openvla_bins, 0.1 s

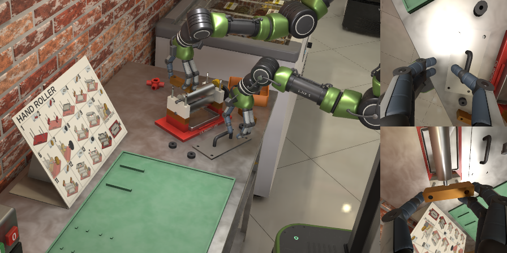R -35 -154 1762, -8 84 54, 67 44 -60, 73, tips 0 -43 145, 12 59 146, -12 35 146. L 150 16 1734, -13 93 34, -71 -32 62, 28, tips 0 23 145, 12 -22 146, -12 -22 146. Base. Camera 1859, 7 -84 -54

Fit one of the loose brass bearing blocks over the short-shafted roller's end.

127 129 129 128 130 129 118 128 128 128 128 128 128 128 128 128 128 128 128 128 128 128 59 128 128 128 128 128 128 128 128 128 128 128 128
